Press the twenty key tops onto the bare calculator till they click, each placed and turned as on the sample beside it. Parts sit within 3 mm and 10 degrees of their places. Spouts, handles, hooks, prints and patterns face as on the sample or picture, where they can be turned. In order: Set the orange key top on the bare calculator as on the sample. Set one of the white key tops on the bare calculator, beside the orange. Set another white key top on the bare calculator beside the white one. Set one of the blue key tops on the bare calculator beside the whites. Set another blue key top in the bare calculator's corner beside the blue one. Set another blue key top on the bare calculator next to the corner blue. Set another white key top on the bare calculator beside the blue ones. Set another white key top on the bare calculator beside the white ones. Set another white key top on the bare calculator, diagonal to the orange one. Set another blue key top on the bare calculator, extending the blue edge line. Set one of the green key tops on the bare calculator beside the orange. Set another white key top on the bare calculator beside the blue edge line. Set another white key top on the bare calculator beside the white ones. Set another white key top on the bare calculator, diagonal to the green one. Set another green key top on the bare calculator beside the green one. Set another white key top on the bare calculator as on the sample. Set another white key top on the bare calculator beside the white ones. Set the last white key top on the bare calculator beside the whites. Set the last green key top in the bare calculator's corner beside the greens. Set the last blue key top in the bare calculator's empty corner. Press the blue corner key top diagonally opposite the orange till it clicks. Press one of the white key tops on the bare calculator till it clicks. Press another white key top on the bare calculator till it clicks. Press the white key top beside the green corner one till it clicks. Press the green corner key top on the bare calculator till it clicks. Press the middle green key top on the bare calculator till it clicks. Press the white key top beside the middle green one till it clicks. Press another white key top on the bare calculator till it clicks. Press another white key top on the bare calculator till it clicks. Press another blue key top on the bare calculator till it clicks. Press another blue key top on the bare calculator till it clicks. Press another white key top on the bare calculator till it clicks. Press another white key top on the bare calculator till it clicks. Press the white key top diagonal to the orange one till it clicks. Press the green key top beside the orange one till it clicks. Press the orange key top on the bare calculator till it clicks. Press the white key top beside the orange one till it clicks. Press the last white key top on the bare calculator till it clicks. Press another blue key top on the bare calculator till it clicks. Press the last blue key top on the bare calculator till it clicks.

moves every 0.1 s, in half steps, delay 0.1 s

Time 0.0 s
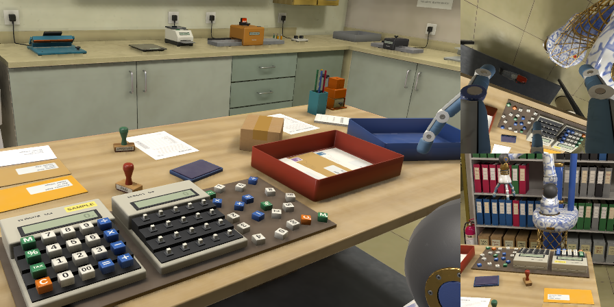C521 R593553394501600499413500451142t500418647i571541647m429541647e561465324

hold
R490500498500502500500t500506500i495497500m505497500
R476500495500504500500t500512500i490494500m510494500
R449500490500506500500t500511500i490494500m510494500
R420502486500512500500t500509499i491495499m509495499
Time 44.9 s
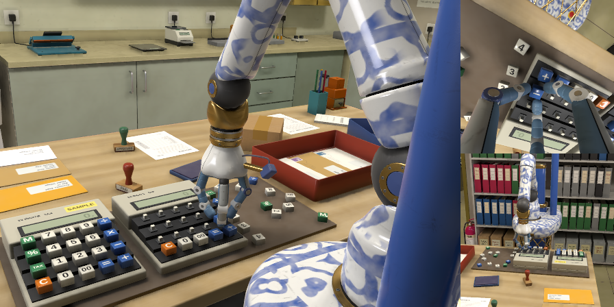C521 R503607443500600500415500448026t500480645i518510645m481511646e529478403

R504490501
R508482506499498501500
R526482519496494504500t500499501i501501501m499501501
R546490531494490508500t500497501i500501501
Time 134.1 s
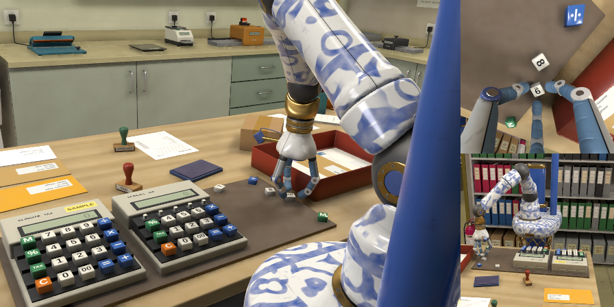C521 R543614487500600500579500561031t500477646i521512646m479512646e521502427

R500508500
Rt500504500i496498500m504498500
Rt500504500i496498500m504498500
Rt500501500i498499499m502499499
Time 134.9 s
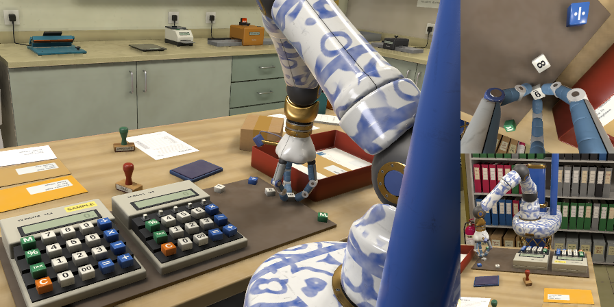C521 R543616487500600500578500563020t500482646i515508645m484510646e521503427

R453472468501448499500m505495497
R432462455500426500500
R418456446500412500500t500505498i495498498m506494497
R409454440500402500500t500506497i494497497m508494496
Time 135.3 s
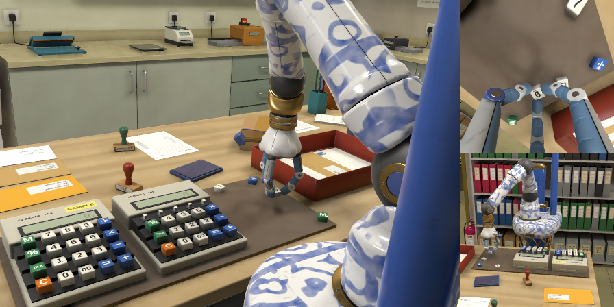C521 R531609480500600501543499590020t500481646i515508645m484509646e520495420

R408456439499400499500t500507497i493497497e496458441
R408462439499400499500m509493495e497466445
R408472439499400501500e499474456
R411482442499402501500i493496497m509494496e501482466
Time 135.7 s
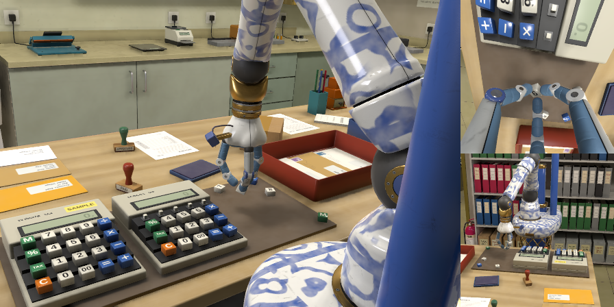C521 R510600467500600501468499595011t500485644i511506643m488506644e519485406

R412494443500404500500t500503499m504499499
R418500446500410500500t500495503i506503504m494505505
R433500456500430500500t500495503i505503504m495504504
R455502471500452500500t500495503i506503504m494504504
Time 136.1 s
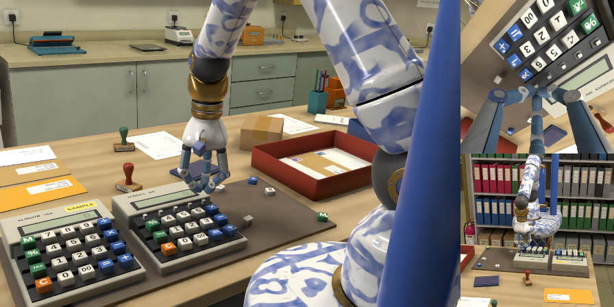C521 R491599455500600501414500551009t500486645i510506644m490506644e519482400

R479502487499476501500t500500501i500500501m500500501
Ri502501501m498501501
Rt500501500
R503498500500500500500t500496500i505503500m495503500
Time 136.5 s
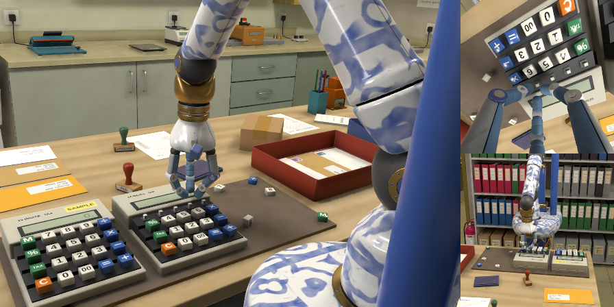C521 R487599452500600500407500537014t500484646i513507646m487507646e518482399

R513496502501496499500t500492500i507504500m493504500
R527496505501494499500
R548502509501490499500
R570510513503486497500
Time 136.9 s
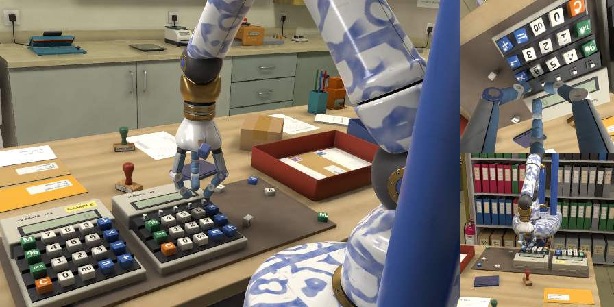C521 R491599453501600501406500534029t500477646i519511647m481511646e519481399

R593518516506482494500
R604526516506480494500
R597530515506480494500
R580530514504482496500
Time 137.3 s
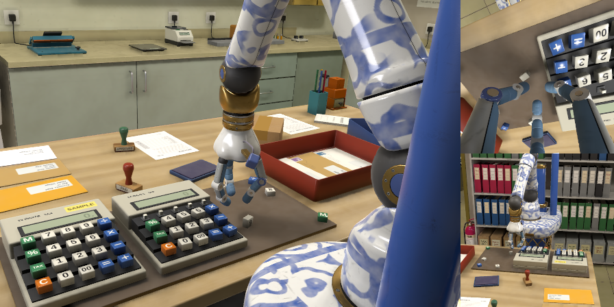C521 R512604456503600505402502520031t500476646i520511647m480512646e526479402

R559528510504488496500
R537522506501492496500
R517514503
R506508503
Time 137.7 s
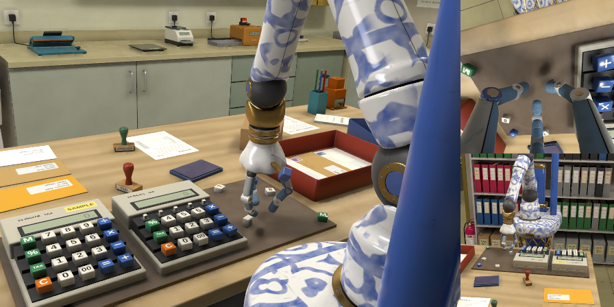C521 R523609458505600506401504511031t500476646i520511647m480512646e530480407

R500504500
hold
hold
R501504499
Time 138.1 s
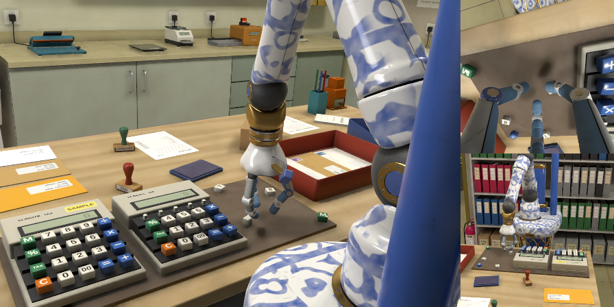C521 R524610458505600506401505511031t500476646i520511647m480512646e530481408

R501510499503500500500
R501510499
R501508499500500500500
R500508500
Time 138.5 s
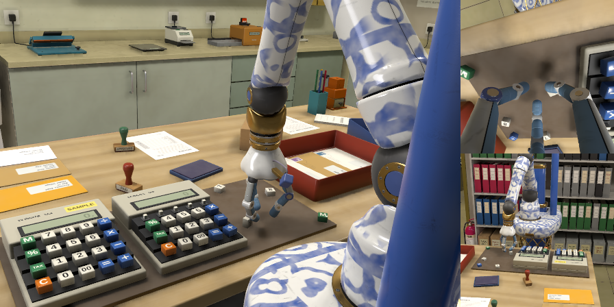C521 R524612457505600508401504511031t500476646i520511647m480512646e530481409

R499506501
R497502503
R496498504
R491496505
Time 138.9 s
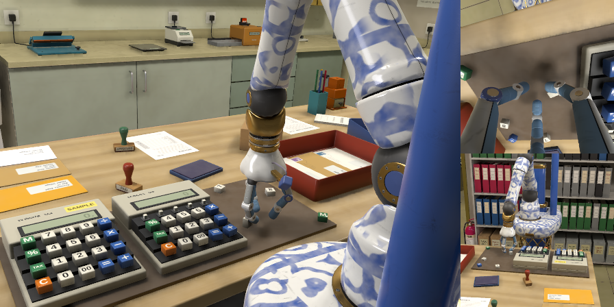C521 R523613458505600507401504511031t500476646i520511647m480512646e529482410

R489496508
R487496510
R489498508
R490500507
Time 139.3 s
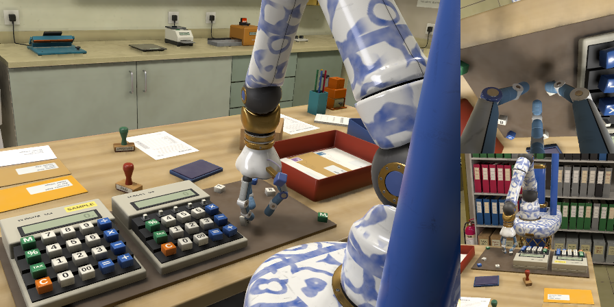C521 R521612460505600507401505511031t500476646i520511647m480512646e528483410

R491500505
R494496503
R499492501
R499490501
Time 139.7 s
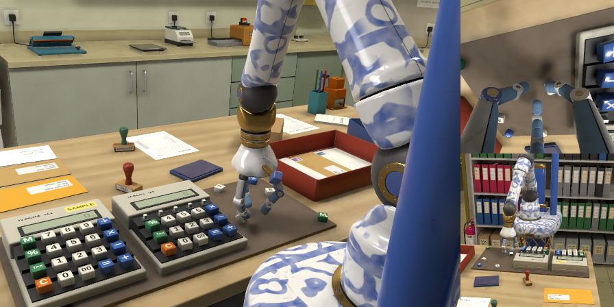C521 R519612461505600507401505511031t500476646i520511647m480512646e527483410

R497488500
R492490497497500503500
R482492493494500506500
R473498492490500507500
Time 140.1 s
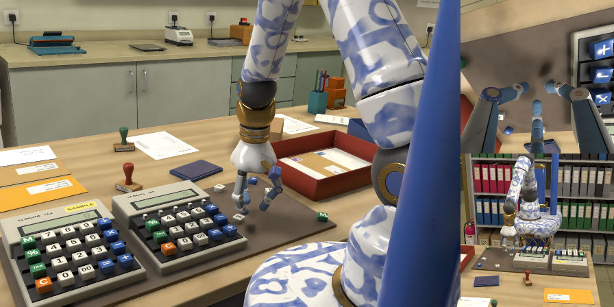C521 R518610460504600506401503511031t500476646i520511647m480512646e528482409

R472504491490500507500
R482508493493500504500
R494508497
R499504499
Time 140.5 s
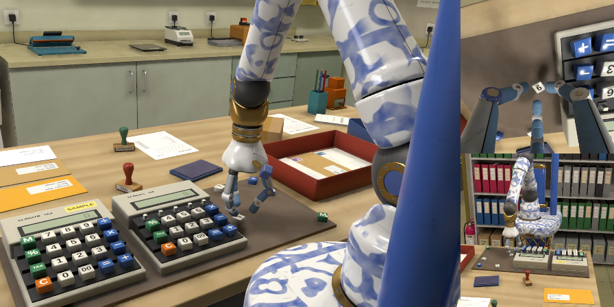C521 R513611459500600500401500511031t500476646i520511647m480512646e528483411

hold
hold
R500498500500490500500
R500496500500476500500e503498497
R501494501501458501500
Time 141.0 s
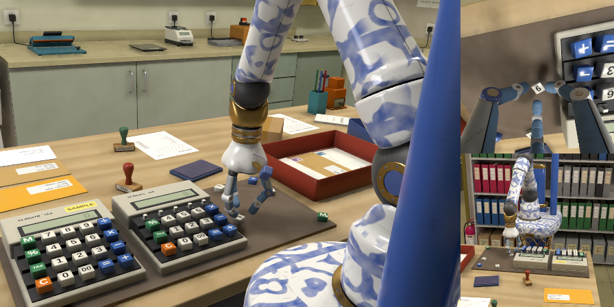C521 R513611458500600500400500508031t500476646i520511647m480512646e529483411

R500494503501446501500
R500498503500450500500
R501504501500460500500
R500506500500478500500
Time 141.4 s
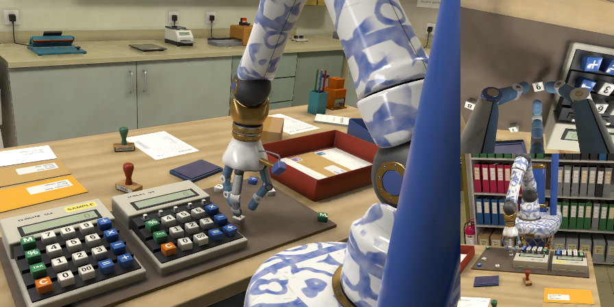C521 R513610459500600500403500477031t500476646i520511647m480512646e531483412

R500504500500492500500
R500502500
hold
hold
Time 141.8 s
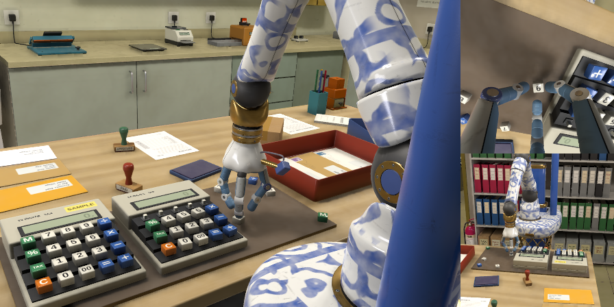C521 R513611459500600500407500463031t500476646i520511647m480512646e532483413

R496510499
R494518497
R496520499
R499518499t500502500i497499500m502499500
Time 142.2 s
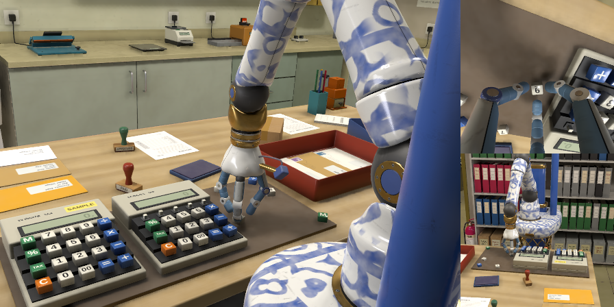C521 R512614459500600500407500463031t500476646i520511647m480512646e531484414

R500514500t500505500i496498500m504498500
R500508500i496498500
Rt500505500i496497500m504498500
Rt500501499i498498499m502499499
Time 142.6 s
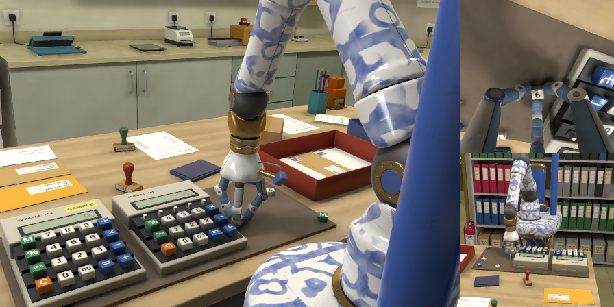C521 R512616459500600500407500463023t500480647i517510647m483510647e530486416

Rt500504498i494496497m505497497
Rt500507496i490494494m509495495
R500498500t500507497i491495495m507496496
R496484499500502500500t500505498i494496497m504497498
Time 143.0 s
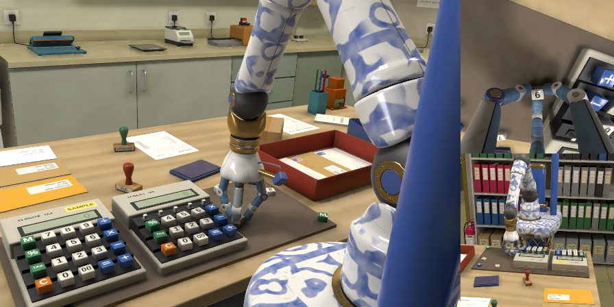C521 R512616459500600500407500463020t500481646i515510646m485509645e530486416

R489464497500506500500i494495497
R469442491500514500500
R444426485500526500500i495495497m505498498
R420426477499536499500
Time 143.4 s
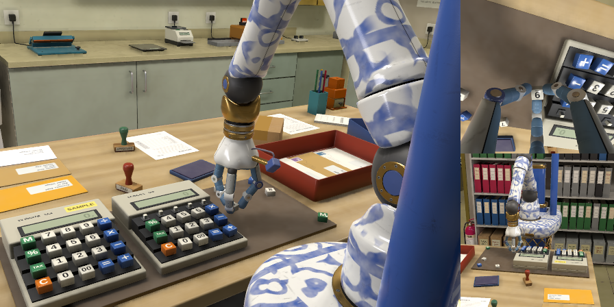C521 R507606457500600501404500471020t500481646i515510646m485508645e530483411

R407438473497542500500t500506497i493494496m506498497
R420468477499536501500t500507497i491493495m507497497e462502470
R444500485500526500500t500508497m507496497e465510487
R470520492500514500500i491492495e474514502
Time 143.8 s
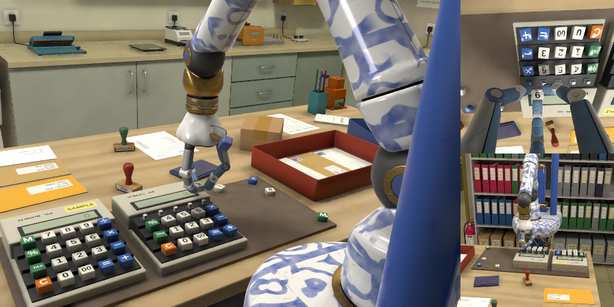C521 R489596453500600500400500498020t500481646i516509646m485509645e524480401

R490526498t500505498i494494497m504498499
R499518499
R501506499
Ri494494497
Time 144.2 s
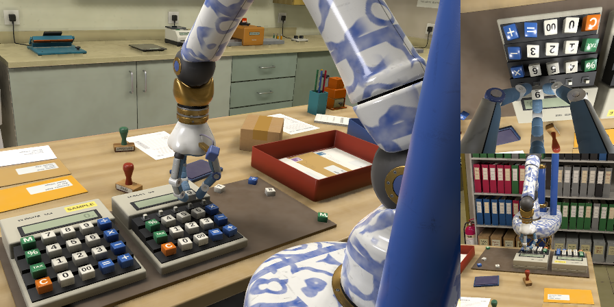C521 R487600452500600500400500502020t500481646i516509646m485509646e520482402

hold
R500502500
R501508499500494500500
R503514497500490500500
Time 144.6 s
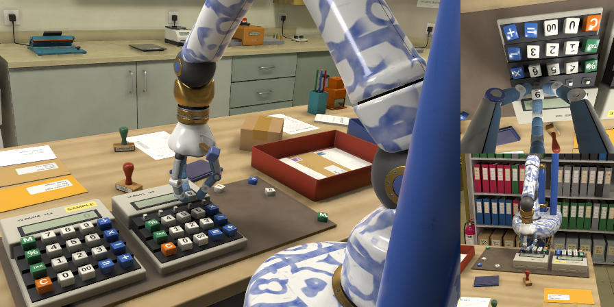C521 R487601452500600500400500502020t500481646i516509646m485509646e520482402

R501516499
R501514501t500504499i495495498m503498499
R501510501t500501499i498498499m501499499
R500506500t500500499i500500499m500500499
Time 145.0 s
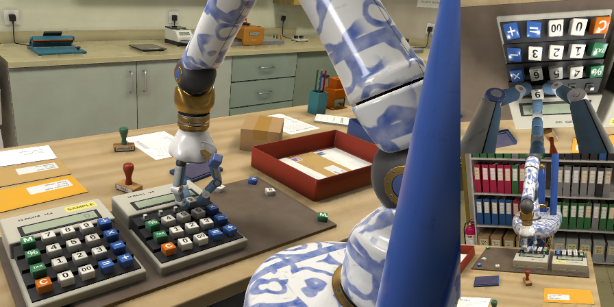C521 R487604452500600500400500498021t500481646i516509646m485509646e519484404

Rt500501500i500500499m500501500
R500502500t500501500i499500500m500500501
Ri497498499m501500500
Rt500504498i493495497m504497498
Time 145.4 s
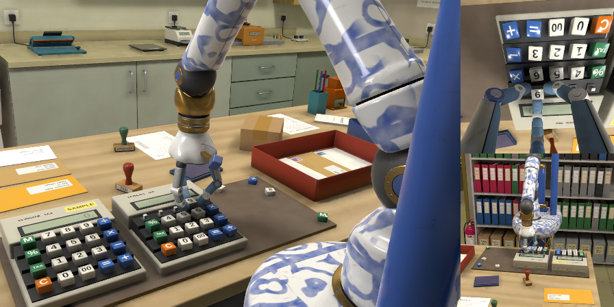C521 R487605452500600500400500498022t500480646i517510646m485509645e519484404

Ri493496497m505497498
Rt500501500i499499500m501499500
R501498499t500499500i502501500m499501500
Rt500498500i503501500m498501500
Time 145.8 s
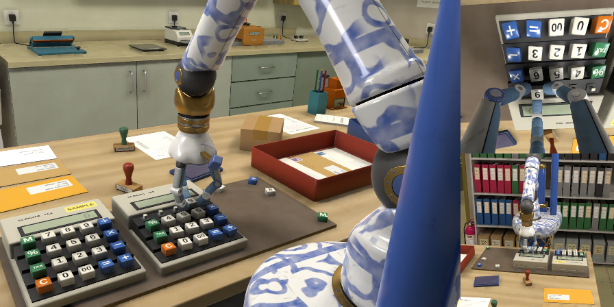C521 R487605452500600500400500498021t500480646i516510646m485508645e519484404

Rt500497500i503501500m498502500
R500498500i503501500m498502500
R500496500
R500490500i501501500
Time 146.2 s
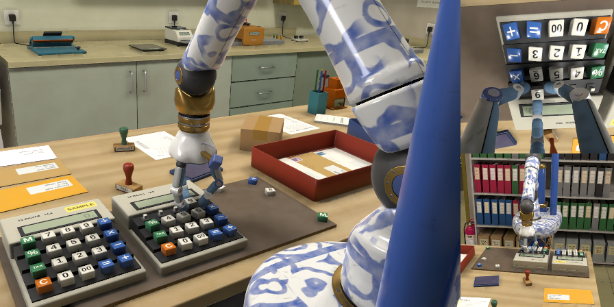C521 R487604452500600500400500498028t500477646i520511646m483510645e519484404

R501484501m498501501
R510480510500504500500t500499500m498501501
R522478523500512500500m498501501
R544484543500522500500
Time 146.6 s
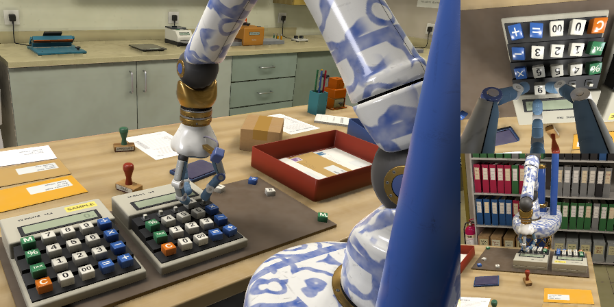C521 R489601453500600500400500500030t500477646i520512646m481511646e521482403

R565492565500532500500m498500500
R580496578500540500500
R587498585500546500500m499500500
R592504590500548500500
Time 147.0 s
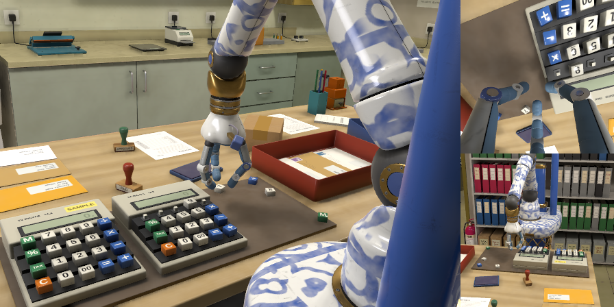C521 R504599467500600500404500526031t500476646i520512646m479512646e525483408

R590512588500546500500
R587524585500544500500e512538555
R580534578500540500500
R561540561501530499500
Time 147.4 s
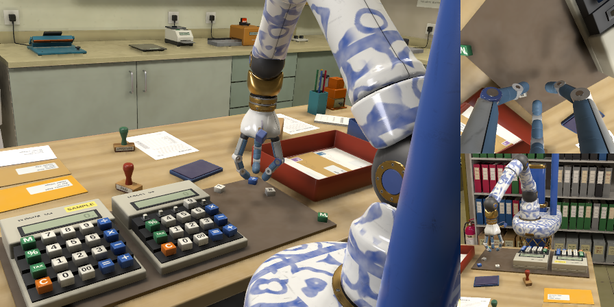C521 R524603486500600499418500558031t500476646i520512646m479512646e529490420

R542540540503520500500
R521530519503512500500
R507518507
R500508500
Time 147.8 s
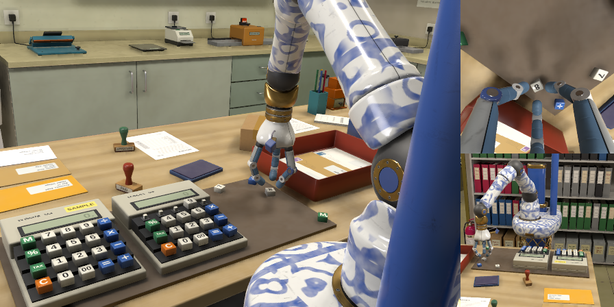C521 R532610493500600500427500569031t500476646i520512646m479512646e532497429

hold
hold
hold
R500510500
R499520501500498500500
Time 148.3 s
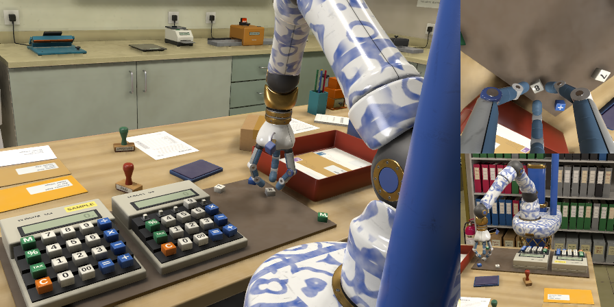C521 R532611493500600500427500568031t500476646i520512646m479512646e532498429

R499520501
R500516500t500502500i498499500m502499500
R501512499t500504500i496498500m504498500
R500508500t500504500
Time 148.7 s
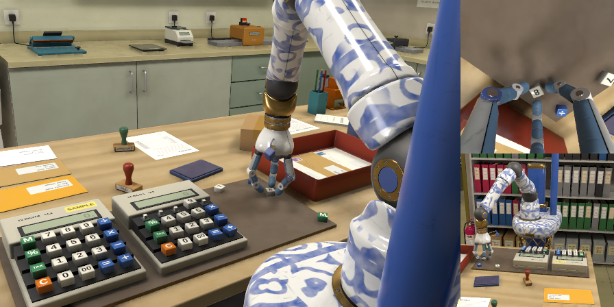C521 R532615494500600500427500568031t500477646i520512646m480512646e531500431

R500504500t500504500i496498500m504498500
Rt500504500i497498500m504498500
Rt500501499i498499499m502499499
Rt500504498i495497497m506496497
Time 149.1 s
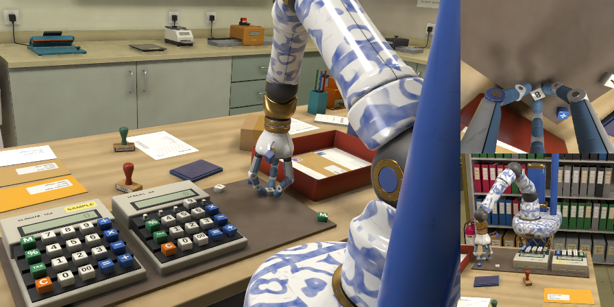C521 R532616494500600500427500568022t500481647i516509646m483510647e531501431

R499500499t500507496i491495495m510493494
R492494491500498500500
R479484481500496500500t500504498i496498498m505495497
R461472465500492500500i497498499
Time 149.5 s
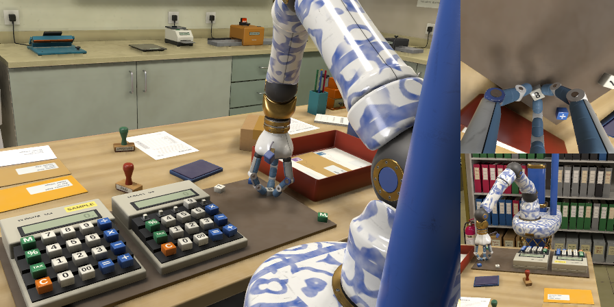C521 R532616493500600500426500568019t500481646i514508645m485510646e531500431

R446462449500488500500
R429456432499484499500t500505498
R415454421497482500500
R408456416499482501500t500506498i495498498m507494497
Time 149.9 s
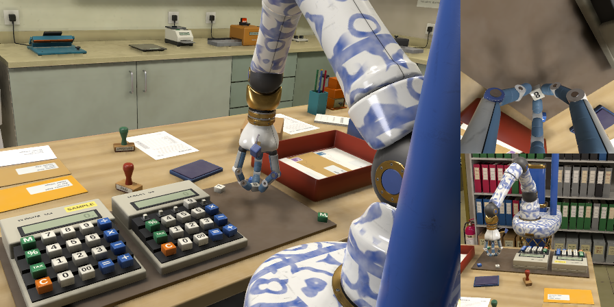C521 R520608482500600501421500561020t500481646i514508645m484509646e527492421

R410462415500480500500t500507498i493497497m508493496e473466432
R408472413499480499500t500507497e470476437
R407484415497480500500t500506497i495498497m507494496e474484447
R418494423497482500500t500505498i497499499m505495497
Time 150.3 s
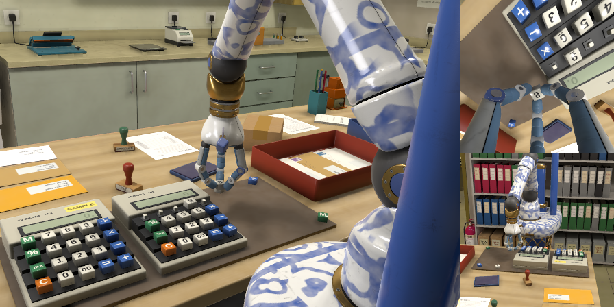C521 R499600464500600501412500548019t500481646i513508645m484509646e521484406

R431498434500486500500i498499499
R447500451500488500500
R465502470499492501500m505494497
R482506484
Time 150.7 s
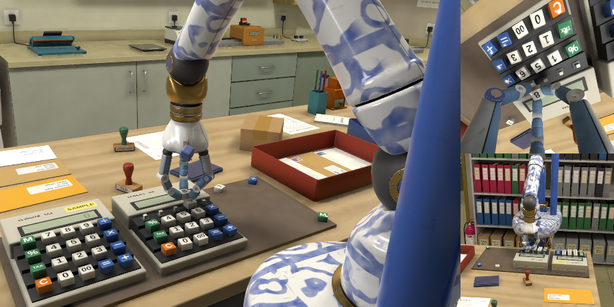C521 R483599450501600501407500538020t500481646i514508645m484509646e516483398

R493508493
R499506499
hold
hold
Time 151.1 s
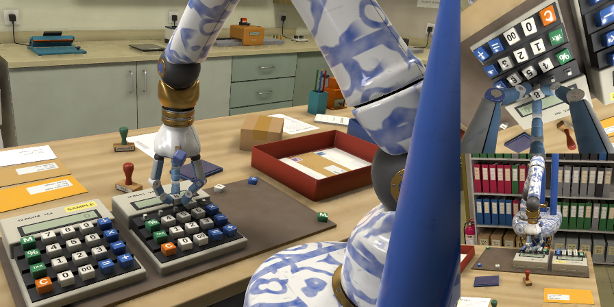C521 R480601448500600500407500536020t500481646i514508645m484509646e515483398

hold
R500506500
R499512499
R499514499500502500500
R500512500t500504498i498499499m504496497
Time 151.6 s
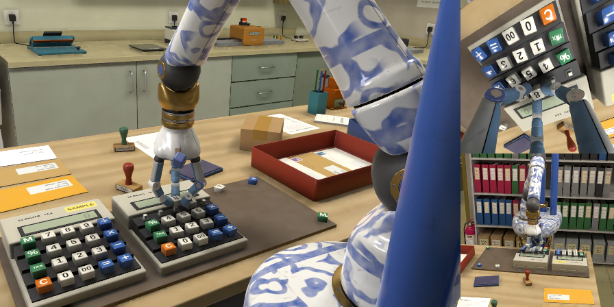C521 R480602448500600500407500536020t500481646i514508645m484509646e515484398

R501510501t500501499i499500499m501498499
R500506500t500501500i499500500m501500500
R500502500t500501500i499500500m501500500
Rt500501500i499500500m501500500
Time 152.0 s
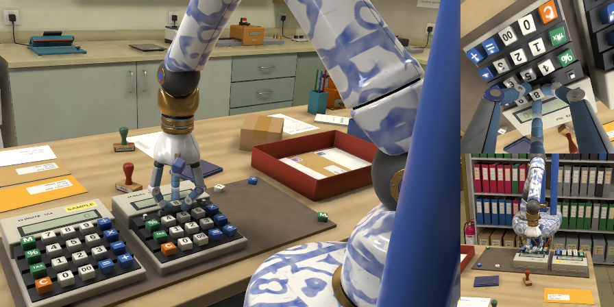C521 R480604448500600500407500537021t500480646i514509645m483509646e514485399

hold
Ri499500500
Rm501499500
hold
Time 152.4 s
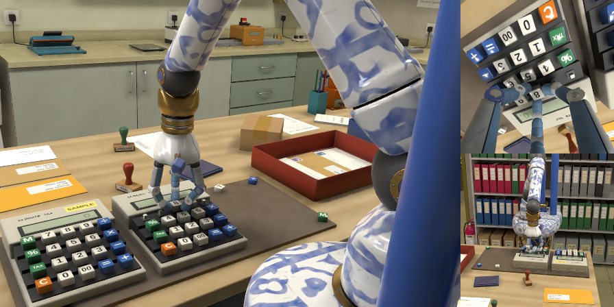C521 R480604448500600500407500537021t500480646i514509646m483510646e514485399

Rt500502499
Ri499499499
Rt500501499i500500499m500499500
Rt500498499i503502499m497501500
R500500500t500497500
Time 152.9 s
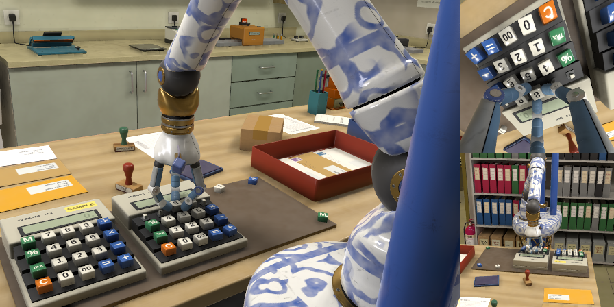C521 R480604448500600500407500537021t500480646i515509645m483510646e514485399

Rt500497500m496501500
Rm497501500
hold
R500498500t500497501i500500501m500501500
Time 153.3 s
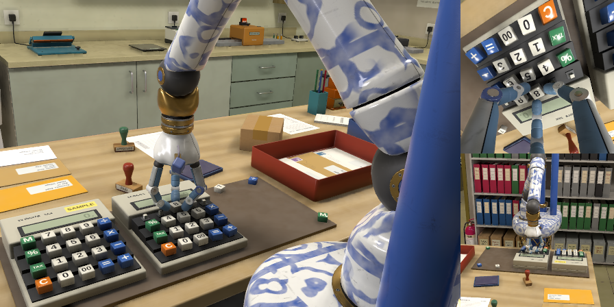C521 R480604448500600500407500537027t500478645i517510645m480511646e514485399

R501488501m501500500
R504476504500498500500
R511474523500494500500t500500501i501501500
R519482546500488500500i502501500m500500501
